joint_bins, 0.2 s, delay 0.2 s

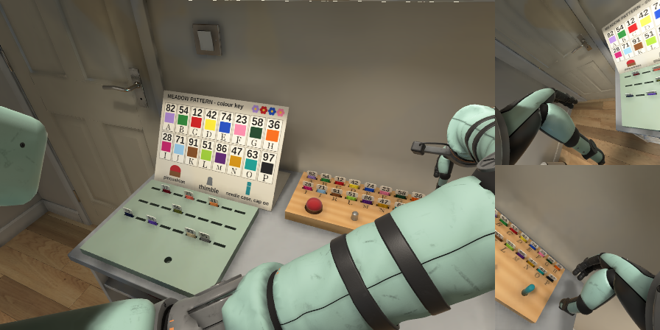R joints 48 135 -72 88 137 -38 18, 350 -713 205, 0 0 -100, 76 -65 0, 45, tips 13 11 104, 20 68 105, 6 68 105. L joints 148 70 -94 121 -115 103 -123, 446 123 344, 0 1 -100, -98 -19 0, 81, tips 13 10 103, 18 -89 104, 3 -90 105. Torso joints 162. Base. Camera -72 -242 639, 80 -12 -59, -18 -98 -5

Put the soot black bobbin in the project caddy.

done
